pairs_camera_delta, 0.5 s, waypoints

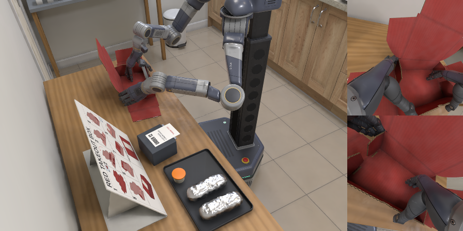R -170 -214 1554, 37 63 69, -89 44 8, 96, tips 16 -9 123, 21 105 125, 4 106 126, -12 106 122, -28 105 102. L -176 -130 1423, -3 -16 99, 89 -45 -4, 96, tips 16 36 106, 21 -131 106, 4 -130 108, -13 -131 104, -31 -125 83. Base. Camera 916, -6 -74 -67

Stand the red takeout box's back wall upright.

R: position x=+4 y=+5 z=+7 rotation rx=+0.5 ry=+1.4 rz=-1.7 thumb thumb_x=+0 thumb_y=+1 thumb_z=+0 index index_x=+0 index_y=+2 index_z=+0 middle middle_x=+0 middle_y=+7 middle_z=-1 ring ring_x=+0 ring_y=+0 ring_z=+0 little little_x=+0 little_y=-1 little_z=+0 | L: position x=+13 y=+7 z=+12 rotation rx=-1.7 ry=-8.6 rz=+10.0 thumb thumb_x=+0 thumb_y=+0 thumb_z=+0 index index_x=+3 index_y=+6 index_z=+4 middle middle_x=+0 middle_y=+0 middle_z=+1 ring ring_x=+0 ring_y=+0 ring_z=+0 little little_x=+0 little_y=+0 little_z=+0 | base forward=+0 left=+0 turn_left=+0.0
